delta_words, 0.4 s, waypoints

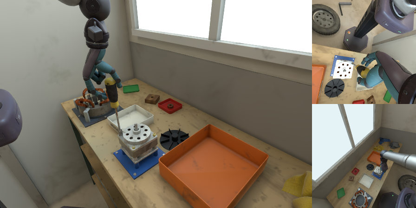R -157 242 505, 44 88 17, -86 47 -19, 45, tips 15 17 124, 24 76 125, 6 78 125, -10 41 60, -22 40 53. Base. Camera 1360, -3 51 86, 100 5 0

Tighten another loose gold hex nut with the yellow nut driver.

R up 3 near 1 ccw 18 open 1t500500500i500501500m500499500r500500504l501498506 B500499500
